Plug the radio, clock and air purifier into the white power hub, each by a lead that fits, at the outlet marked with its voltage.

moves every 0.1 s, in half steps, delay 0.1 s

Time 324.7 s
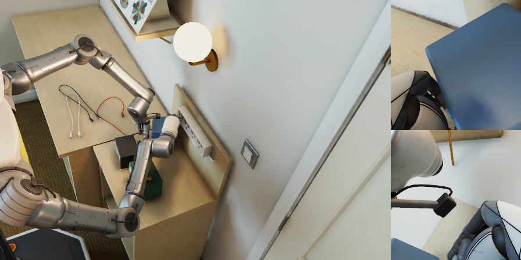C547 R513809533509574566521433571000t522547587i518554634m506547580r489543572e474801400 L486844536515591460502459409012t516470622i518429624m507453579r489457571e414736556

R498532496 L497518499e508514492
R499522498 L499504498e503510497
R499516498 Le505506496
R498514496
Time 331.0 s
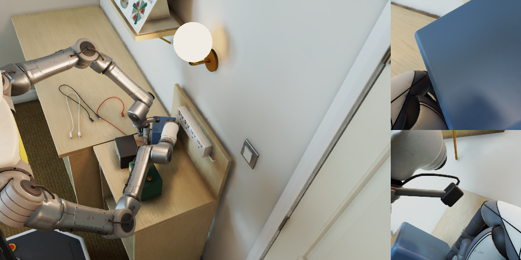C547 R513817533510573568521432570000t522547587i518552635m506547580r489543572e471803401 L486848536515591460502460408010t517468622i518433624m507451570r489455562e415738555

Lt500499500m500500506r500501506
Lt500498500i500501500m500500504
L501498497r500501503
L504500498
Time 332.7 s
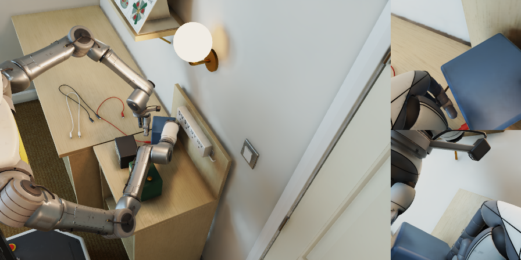C547 R513817533510573568521432570000t522547587i518552635m506547580r489543572e471803401 L486829535516591461499461408012t516470622i518429623m507453579r489456571e411725559

L464478498510528483500
L462486497509528481500
L462488497509528481500
L464490498510528483500e465484515
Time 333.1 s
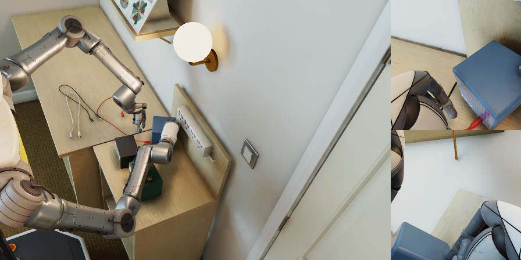C547 R513817533510573568521432570000t522547587i518552635m506547580r489543572e471803401 L479823535521591464476469408012t516470622i518429623m507453579r489456571e402718564

L466492497510526483500
L475494497508518488500
hold
hold
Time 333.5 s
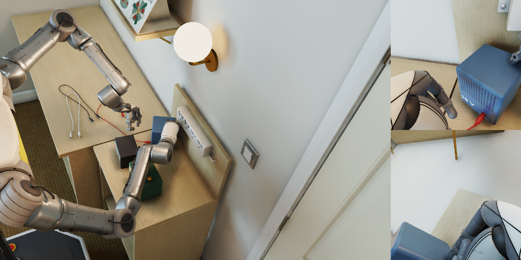C547 R513817533510573568521432570000t522547587i518552635m506547580r489543572e471803401 L472822535525591466456480412012t516470622i518429623m507453579r489456571e393716567

L501500497
hold
R498500496 L491502510502506499500
R500478496 L480506530504516500500
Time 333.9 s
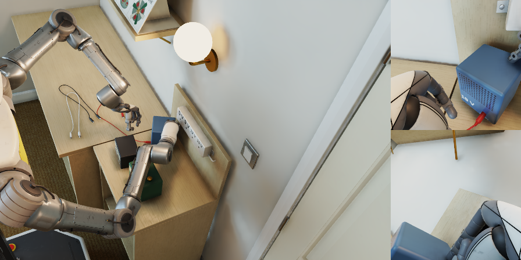C547 R513817533510573568521432570000t522547587i518552635m506547580r489543572e471803401 L472822535525591466456480413012t516470622i518429623m507453579r489456571e393716567

R500458478 L468508548509526501500
R498448453497498499500t500501500i501495497e534484453 L459508558511532500500
R497456425496496500500i499504502e544480425 L455510562511534500500
R499470405496494502500i498508504e541480407 L454512565513534499500
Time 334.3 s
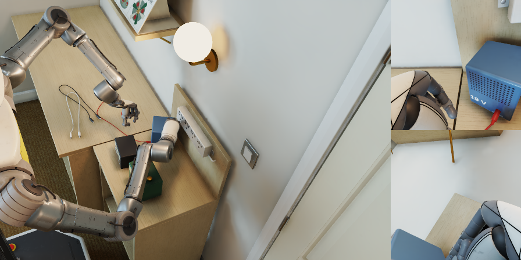C547 R513810529510574566521433571000t522547587i521540630m506547580r489543572e474802396 L466824545519593468441484421012t516470622i518429623m507453579r489456571e385714570

R500482396494494502500i498509504 L455514564513534499500
R499484394494494502500 L456514566513534499500
R500482396494494502500i500502501 L456518566510534498500
R500484396494492502500i500502501 L454526565510534498500
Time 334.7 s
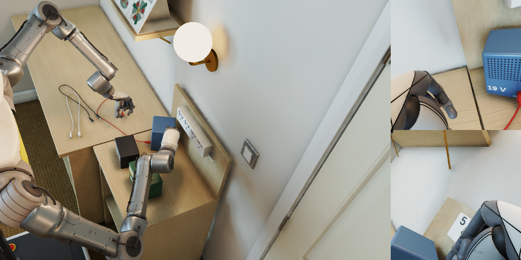C547 R513805508508577564519436574000t522548587i519550634m506547580r489543572e480799374 L456827560512595472423491437012t516470622i518429623m507453579r489456571e376711572

R499484394494492502500 L455534564512532497500
R501484393494494502500 L458542561512532497500
R499482394494494502500 L463540550509526496500
R499482394494494502500 L471530538507520497500
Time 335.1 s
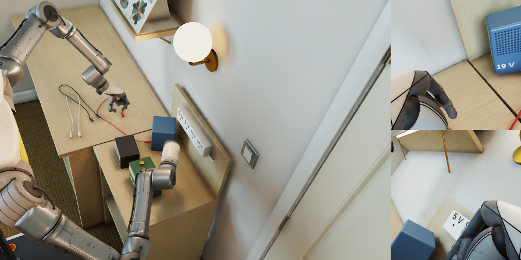C547 R513802486505579561517439577000t523548587i519551634m506547580r489543572e485789351 L447835574507597478409497458012t516470622i518429623m507453579r489456571e375712572

R499482394494494502500 L481518523504512498500
R501484393494494502500 L492506508502504499500
R501484393493494503500
R499482394493494503500
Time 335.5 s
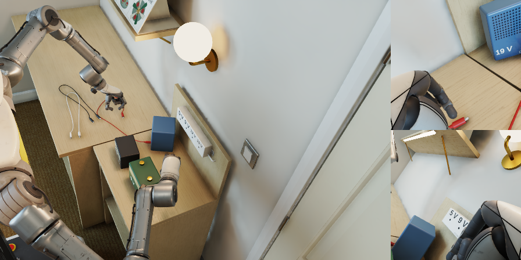C547 R513798464502581558514442580000t523548587i519551634m506547580r489543572e485773329 L442840580506598480405499468012t516470622i518429623m507453579r489456571e375716573

R498484408494494502500
R499486425496494502500
R500488437496496502500
R503488434496498502500e506348498
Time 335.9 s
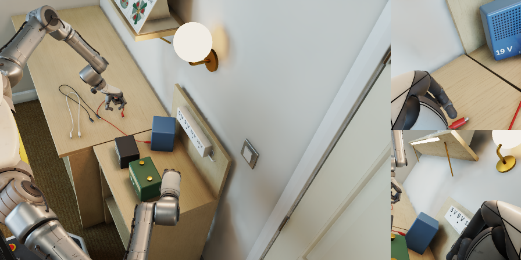C547 R512795444499583555511445583000t523548587i519551634m506547580r489543572e485745315 L442839580506598480405500468012t516470622i518429623m507453579r489456571e374716573

R502484417494498502500e489372494
R496482402494494502500e470402480
R493484401494494502500e463434474
R495486411494494502500
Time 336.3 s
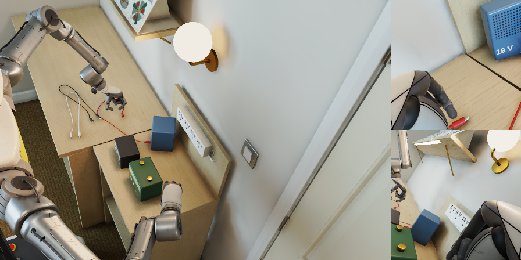C547 R513793427498585553510448585000t523548587i519551634m506547580r489543572e481718311 L443840580506598480405499468012t516470622i518429623m507453579r489456571e374716573

R497490432495496504500
R498496453497496503500
R499498477
hold
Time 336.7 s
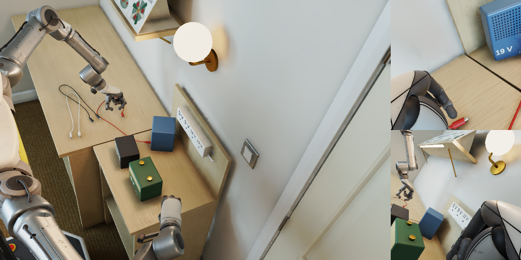C547 R512790412496586550508450586000t523548587i519551634m506547580r489543572e474711306 L443839580506598480405500467012t516470622i518429623m507453579r489456571e374716573

hold
hold
hold
L511514506
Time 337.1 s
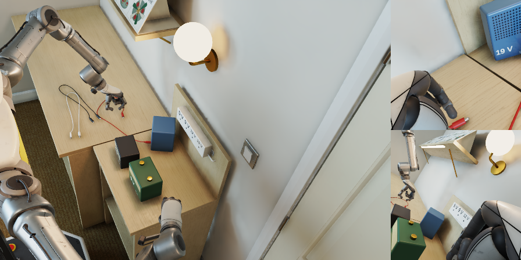C547 R512790411495587550508451587000t523548587i519551634m506547580r489543572e474711306 L443839580506598480405500467012t516470622i518429623m507453579r489456571e374716573

L526530515500502500500
L532538519
L532540519502502499500
L521534513
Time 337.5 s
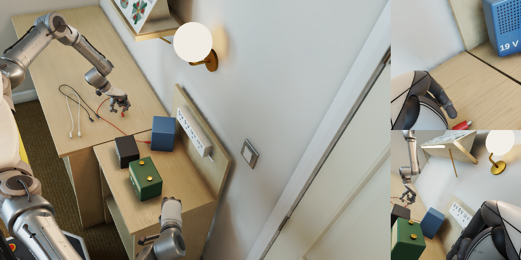C547 R513790411495587550508451587000t523548587i519551634m506547580r489543572e474711306 L448846583506598480405499469012t516470622i518429623m507453579r489456571e381721572

L509528505
L501524502
R497498499 L498522501
L497514499
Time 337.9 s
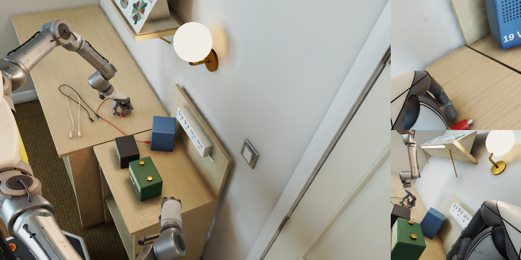C547 R512790411495587550508451587000t523548587i519551634m506547580r489543572e474711305 L450853585506598480405500469012t516470622i518429623m507453579r489456571e385728571

hold
Li500499501
hold
Lt500499501i500500501
Lt500496501i500504501
hold
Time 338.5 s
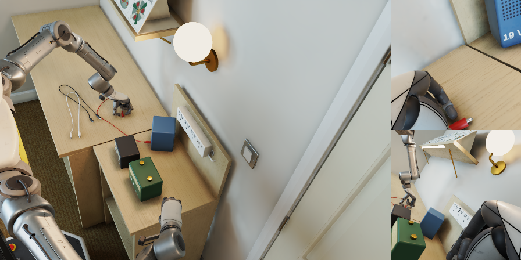C547 R512790411495587550508451587000t523548587i519551634m506547580r489543572e474711306 L451853585507598481405500469012t516469622i518430623m507453579r489456571e385730571

Lt501495500
Lt501495500i501504500
Lt501495500i501504500
Lt501496500i501504500
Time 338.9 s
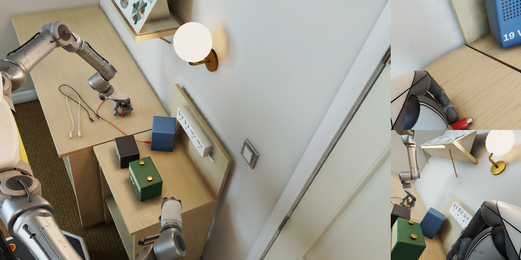C547 R513790411495587550508451587000t523548587i519551634m506547580r489543572e474711306 L451853585507598481405500469004t517464622i519435623m507453579r489456571e385730571

Lt501496501i500504501
Lt500501500i499500500
Lt501492497i501507496m500500499r500500498
Lt502484493i503515491m500500497r500500497
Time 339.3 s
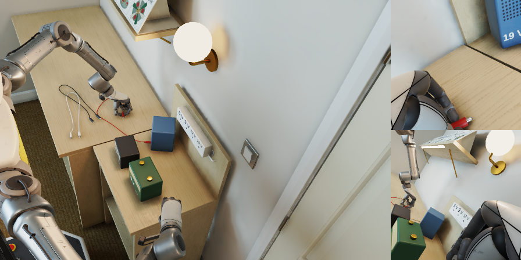C547 R512790411495587550508451587000t523548587i519551634m506547580r489543572e474711306 L451853585507598481405500469001t518462622i519437623m507453579r489456571e385730571

Lt502478490i504520488m500500496r500500497
L497502499t502479491i504519489r500500497
Lt501480492m500500497r500500497
Lt501480492m500500497r500500497
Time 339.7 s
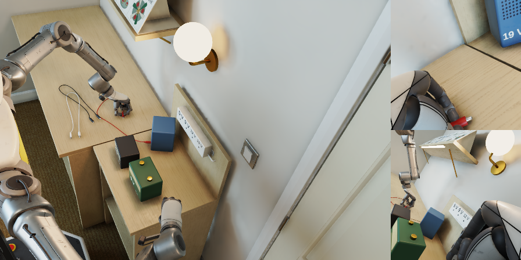C547 R512790411495587550508451587000t523548587i519551634m506547580r489543572e474711306 L451854585506598480405500469000t518460620i519439621m507453576r489456567e385730571

Lt502480492i504519490m500500497r500500497
Lt502480492m500500497r500499497
L497498499t502480492m500500497r500499497
L497478499t502480491m500500497r500499497
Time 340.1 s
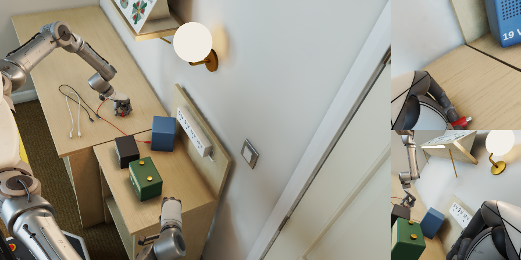C547 R513790411495587550508451587000t523548587i519551634m506547580r489543572e474711306 L451853585506598480405500469000t518460621i519439622m507453572r489456563e385730571

L497456499t502480491i504519489m500499497r500499498
L500442496t501482492i503517490r500499498
L503436488498496501500t501484494i503515492m500499498r500499499
L514432470498490501500t501482492i503517490r500499499
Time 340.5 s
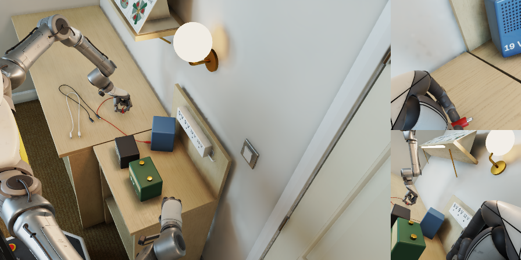C547 R512790411495587550508451587000t523548587i519551634m506547580r489543572e474711306 L451844584507598481405500469000t518460621i521439622m507452568r489454561e384723571

L522430454496486502500t501480491i501519488
L526426439494482502500t502480491
L532424432494480502500t502478490i504520488
L531424430496478502500t502479490
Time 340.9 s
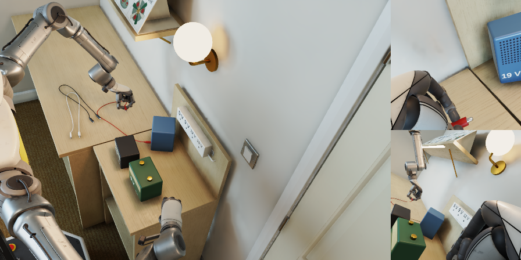C547 R513790411495587550508451587000t523548587i519551634m506547580r489543572e474711306 L456829574508597479409499457000t518459621i520439622m507452567r489454560e383709569

L531424430496478502500t502479490e523436473
L531426430494480502500t502479490e525440472
L534428427494480502500t502479491e510462483
L536438422494476502500t502479491e499496498
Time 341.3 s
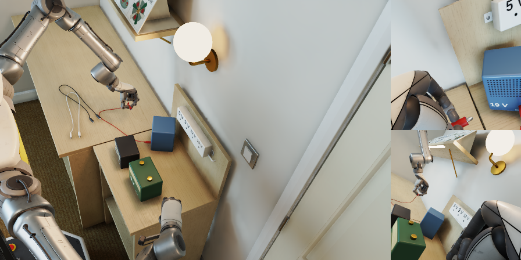C547 R513790411495587550508451587000t523548587i519551634m506547580r489543572e474711306 L464813559511597478418496443000t518459621i519439622m507452567r489454560e384696565

L539450416493474503500t502479491e514510498
L541468411493474503500t502479490e547510487
L547484404494472500500t502479490e574508475
L552492407493470499500t501479490e591510464
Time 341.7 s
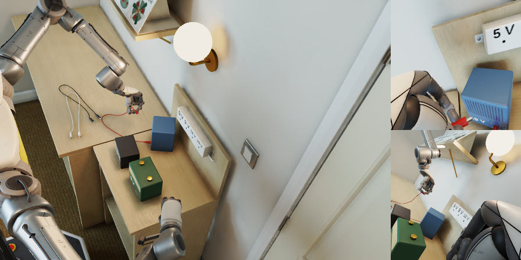C547 R512790411495587550508451587000t523548587i519551634m506547580r489543572e474711306 L473804541514596476431492428000t518459621i519439622m507452567r489454560e387696564

L557494409493470499500t501479491
L563492417493470499500t501479491
L567492422495470498500t501479491
L574490428495470498500t501479490
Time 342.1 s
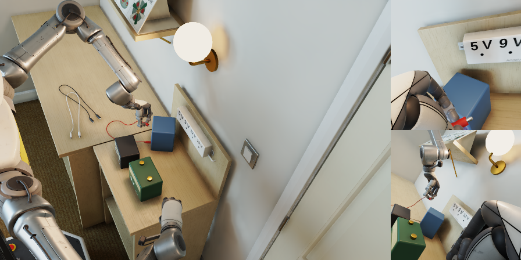C547 R513790411495587550508451587000t523548587i519551634m506547580r489543572e474711306 L486802522520595475449488415000t518459621i519439622m507452567r489454560e406698556

L577488431494470496500t501479490
L578488432494470496500t501479490e580520432
L576488433494470496500t501479491e577518424
L577486431494470496500t501479491
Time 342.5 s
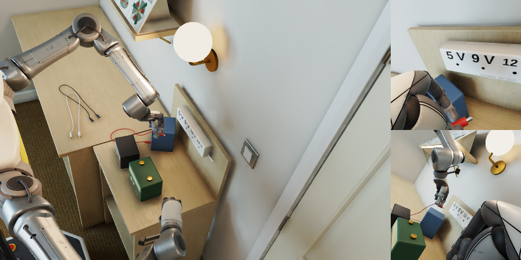C547 R513790411495587550508451587000t523548587i519551634m506547580r489543572e473711305 L504800507528593476470485406000t518459621i519439622m507452567r489454560e424702542

L575486431494472496500t501479491
L572486435494472496500t501479490
L567488442496474495500t501479490
L552490454497478497500t501479490
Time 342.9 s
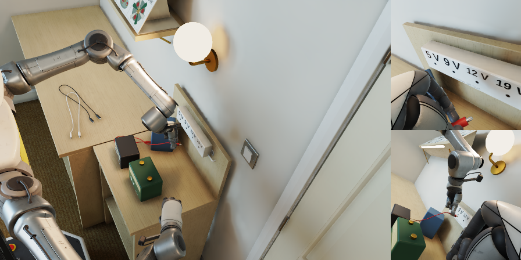C547 R513790411495587550508451587000t523548587i519551634m506547580r489543572e473711305 L521798492534592479490481402000t518459621i519439622m507452567r489454560e438707526

L536492467497486497500t501479491
L517496484498492496500t501479491
Lt501479491
Lt501481492i504519490
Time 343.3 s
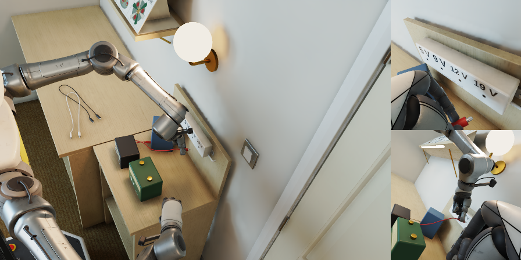C547 R513790411495587550508451587000t523548587i519551634m506547580r489543572e473711305 L528797486537591481500480402000t518459621i519439622m507452567r489454560e444711515

Lt500486495i503514493m500499499
Lt500492497i502509496r500499499
Lt499491497
Lt499491496m500500501
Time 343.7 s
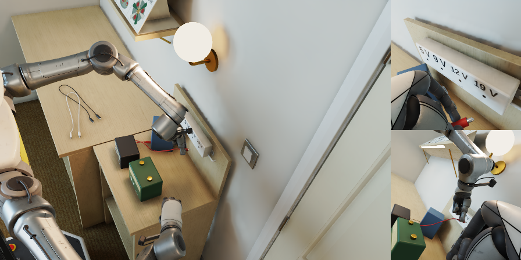C547 R513790411495587550508451587000t523548587i519551634m506547580r489543572e473711305 L528797486537591481499480402000t518460622i520439623m507451567r489453559e444711515

Lt500491496r500500501
Lt500490496
Lt500490497
L496498502t500490497
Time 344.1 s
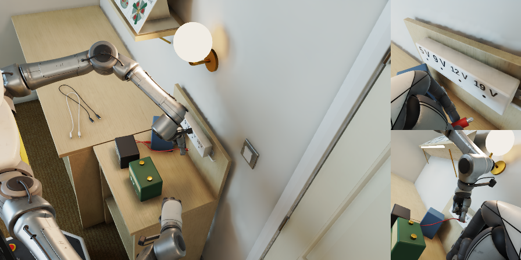C547 R513790411495587550508451587000t523548587i519551634m506547580r489543572e473711305 L528797486537591481499480402000t518460621i520439623m507451568r489453560e444711515

Lt500490497
L497498503494496500500t500490496
L500500506483488501500t500490496
L504504509476484499500t500490496
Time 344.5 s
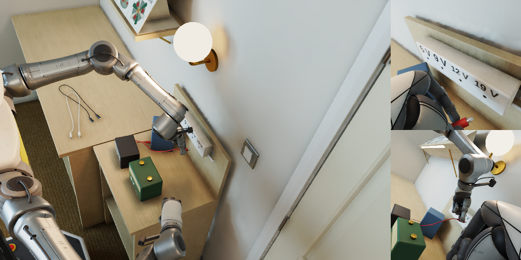C547 R513790410495587550508451587000t523548587i519551634m506547580r489543572e473711305 L528797486538590479502476403000t518460622i520439623m507451568r489453560e444711516

L506506508473482498500t500489496i501511495r500501500
L506506508471480499500t500487495i502513493
L503506507472480501500t501484494i503515492
L503504507471482499500t501482493i504517490
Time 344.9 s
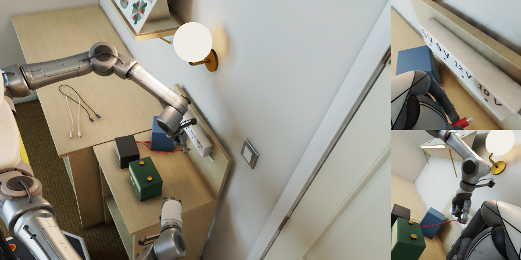C547 R513790411495587550508451587000t523548587i519551634m506547580r489543572e473711305 L530798487542585467515458411000t518460622i520439623m507451568r489454560e443716521

L504504509471482499500t501480491i501519488
L503504507471482499500t501483493i498516490
L505506507471482499500t501481491i504519488
L506506508474482500500t501482492i503518489
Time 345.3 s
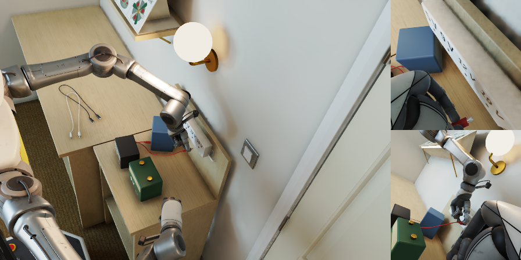C547 R513790411495587550508451587000t523548587i519551634m506547580r489543572e473711305 L532799488547577456527440424000t518459622i519439623m507451568r489454560e441722526

L508506510476482499500t501481491i504519488
L513504510482488499500t501479490i504521486
L518500512490494498500t501479490
L517498510t501479490i504521487
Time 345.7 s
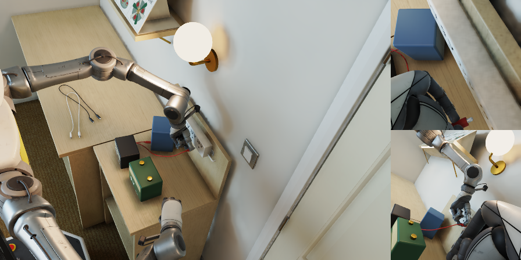C547 R513790411495587550508451587000t523548587i519551634m506547580r489543572e473711305 L535801490552570450534430438000t518459622i519439623m507451568r489454560e439728529

Lt501481492i504519489
L498498501500500500500t500487495i502514493m500500499r500499499
Lt500492497i502509495
Lt500491497i502509495
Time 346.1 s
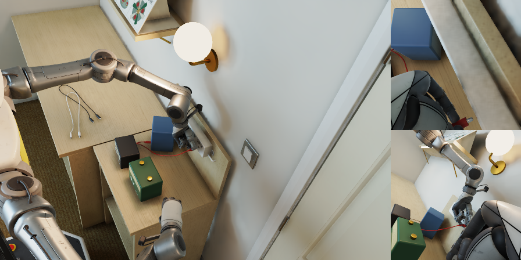C547 R513790411495587550508451587000t523548587i519551634m506547580r489543572e473711305 L537801491552569450535429438000t518460622i519439623m507451567r489453560e440730528

Lt500491497
Lt500491497m500500501r500501501
Lt500491496
Lt500491496
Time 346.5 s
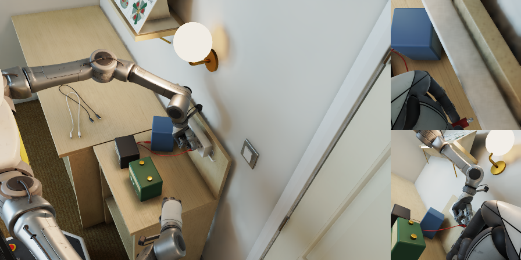C547 R513790411495587550508451587000t523548587i519551634m506547580r489543572e473711305 L537801491553569450534429438000t518460622i519439623m507451567r489453560e440730528

Lt500491496
L501496502t500491497
L504496505t500490497
L504498505t500490497
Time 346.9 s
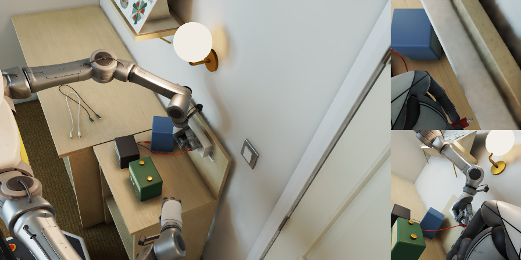C547 R513790411495587550508451587000t523548587i519551634m506547580r489543572e473711305 L538800491553569450534429438000t518460622i519439623m507451568r489454560e440730527

L503500503t500490497
L503498503t500490496
L504496505t500489496i502510495
Lt500487495i502512493
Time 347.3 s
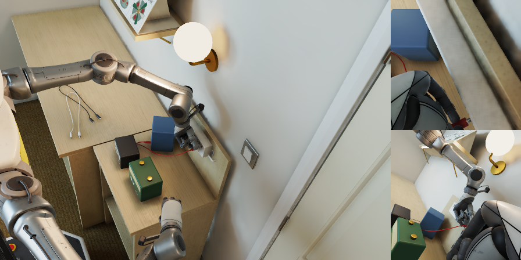C547 R513790411495587550508451587000t523548587i519551634m506547580r489543572e473711305 L539800492552569450534429438000t518460622i519439623m507451568r489454560e441731526

Lt501485494i503515492
Lt501483492i503517490
Lt501481492i502519489
R498498501 Lt502480490i498521486
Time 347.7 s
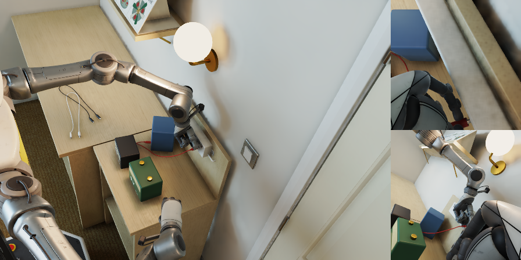C547 R513790411495587550508451587000t523548587i519551634m506547580r489543572e473711306 L539801492552569450535429438000t518459622i523439623m507451568r489454560e441731526

Lt502479490
Lt502478489i504520487
L496500502t502478489
Lt502478489
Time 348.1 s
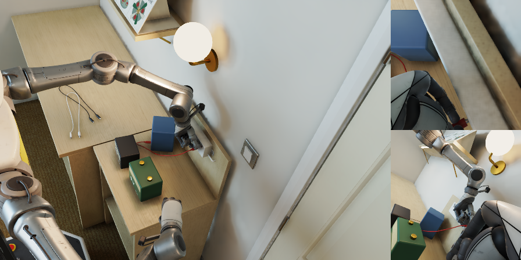C547 R513790411495587550508451587000t523548587i519551634m506547580r489543572e473711305 L540800492553569450534429438000t518460622i520439623m507451568r489454560e441731526

Lt502478489
Lt502478490i504520488
Lt502478490
L504500505t502478490
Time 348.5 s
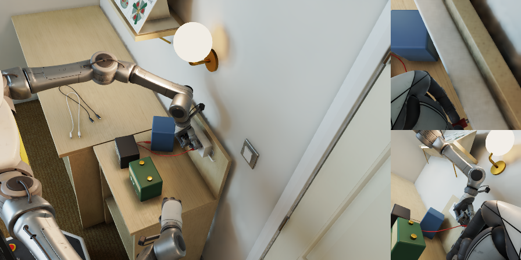C547 R513790411495587550508451587000t523548587i519551634m506547580r489543572e473711305 L540800492553569450534429438000t518460622i519440623m507451568r489454560e441731526

L509500507t502478489
L513498510t502478489
L515500511t502478489
L515500511t502478490
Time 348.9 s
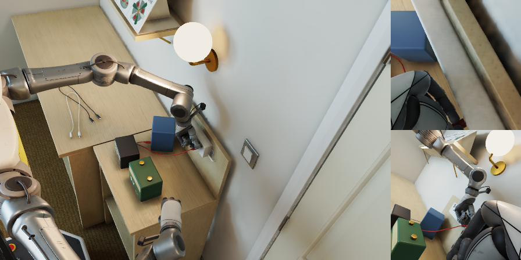C547 R512790410495587550508451587000t523548587i519551634m506547580r489543572e473711306 L541800493552569450535429438000t518460622i519440623m507451568r489454560e442731524

Lt502478490
Lt502478490
Lt502478490
Lt502478490
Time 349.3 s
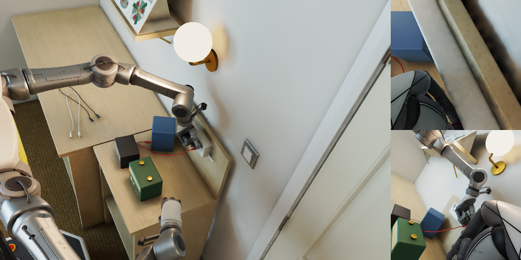C547 R512790410495587550508451587000t523548587i519551634m506547580r489543572e474711306 L542800493552569450535429438000t518460622i519440623m507451568r489454560e442732523

Lt502478490
Lt502478490
Lt502478490
L504498505t502478490
L502498504t502478490
L496498502t502478490
L493498499t502478490
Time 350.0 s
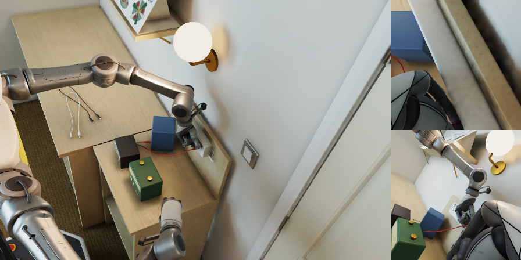C547 R513790411495587550508451587000t523548587i519551634m506547580r489543572e474711306 L542800493553569450535429438000t518460622i519440623m507451568r489454560e442732524

L490498498t502478489
Lt502478489
L492498497t502478489
Lt502478489
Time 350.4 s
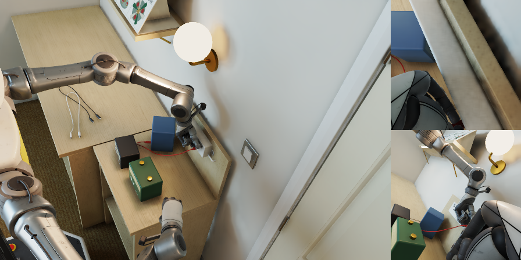C547 R513790411495587550508451587000t523548587i519551634m506547580r489543572e474711305 L541800493553569450534429438000t518460622i519440623m507451568r489454560e441731525

Lt502478489
Lt502478490
Lt502478490
Lt502485494i503513493
Lt500496499i500503499
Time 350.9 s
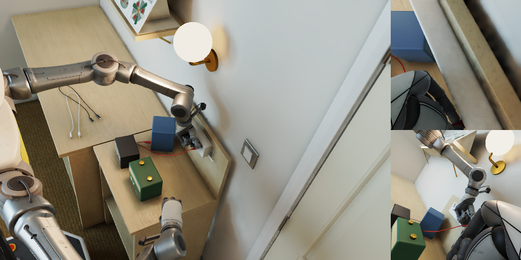C547 R513790411495587550508451587000t523548587i519551634m506547580r489543572e473711305 L541800493553569450534429438000t518460622i519440623m507451568r489454560e441731525

Lt500501500i499500500
Li499499500
Lt500501499i500499499
Lt500501500
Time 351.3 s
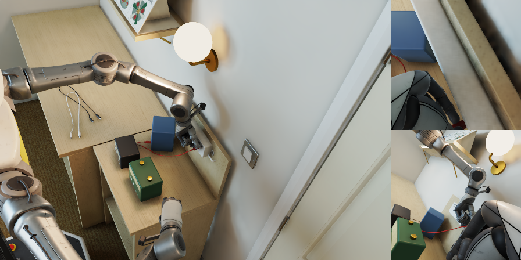C547 R513790411495587550508451587000t523548587i519551634m506547580r489543572e473711305 L541800493553569450535429438000t518461622i519439623m507451568r489454560e441731525

Lt500504500i499496500
Lt499508500i498491500m500501505r500502504
Li498490501m500502508r500503507
Li499495501m500502508r500502508
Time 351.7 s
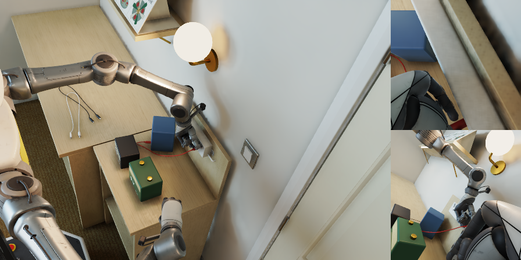C547 R513790411495587550508451587000t523548587i519551634m506547580r489543572e473711305 L541800493552569450534429438008t517466622i518432623m507452570r489455562e441731525

Lm499500506r500501506
Lm499500505r500500504
hold
L499498503m500500502
